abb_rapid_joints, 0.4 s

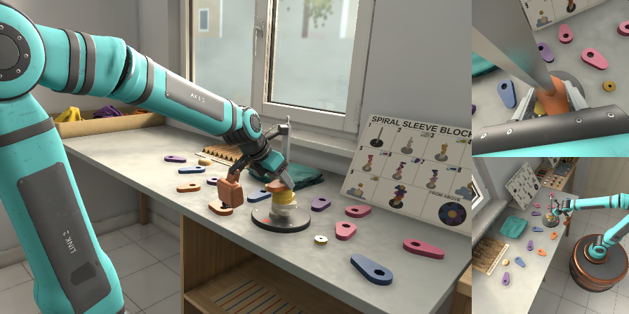R joints -6 -19 132 -22 29 -148, 577 15 117, 65 -11 -75, -17 -99 0, 55. Base. Camera -186 -596 467, 66 70 -28, 73 -68 3
MoveAbsJ [-6.2,-19.1,131.9,-22.2,28.8,-148.4], vmax, fine, tool0;
g_MoveTo 54.8;
Set_base [0.0,0.0,0.0];

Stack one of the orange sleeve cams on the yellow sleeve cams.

MoveAbsJ [-6.1,-19.0,131.8,-21.0,29.4,-149.4], vmax, fine, tool0;
g_MoveTo 68.7;
